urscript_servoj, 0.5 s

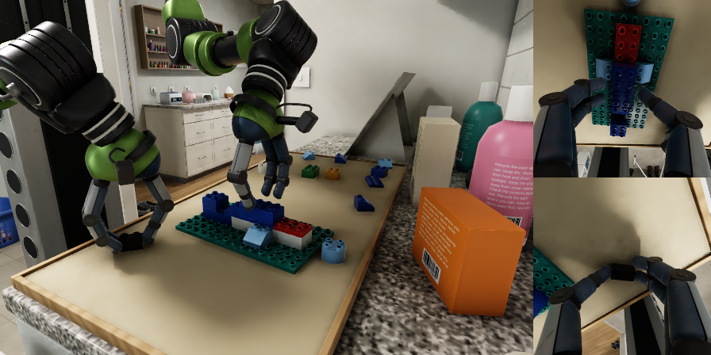R joints 8 -10 105 34 -80 113, 429 -214 35, -2 -4 -100, -53 -85 5, 27, tips 0 -22 145, 12 21 146, -12 22 147. L joints -26 26 67 36 -79 108, 568 -84 81, 2 2 -100, -9 -100 -2, 42, tips 0 30 145, 12 -29 146, -12 -29 146. Torso joints 803. Base. Camera 793 -476 251, -46 84 -30, 88 48 0
servoj([0.1372, -0.1707, 1.8326, 0.5964, -1.3922, 1.9665]) # right
rq_move(200) # right
set_thumb([0.000, -0.022, 0.145]) # right
set_index([0.012, 0.021, 0.146]) # right
set_middle([-0.012, 0.022, 0.147]) # right
servoj([-0.4543, 0.4614, 1.1659, 0.6313, -1.3830, 1.8833]) # left
rq_move(171) # left
set_thumb([0.000, 0.030, 0.145]) # left
set_index([0.012, -0.029, 0.146]) # left
set_middle([-0.012, -0.029, 0.146]) # left
set_torso([0.803])
set_base([0.000, 0.000, 0.0000])

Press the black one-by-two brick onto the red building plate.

servoj([0.1365, -0.1706, 1.8303, 0.5965, -1.3893, 1.9656]) # right
rq_move(255) # right
set_thumb([0.000, -0.001, 0.136]) # right
set_index([0.012, 0.004, 0.140]) # right
set_middle([-0.012, 0.000, 0.139]) # right
servoj([-0.2790, 0.3655, 1.3800, 0.5772, -1.3895, 2.0856]) # left
rq_move(168) # left
set_index([0.012, -0.030, 0.147]) # left
set_base([0.000, 0.000, 0.0004])
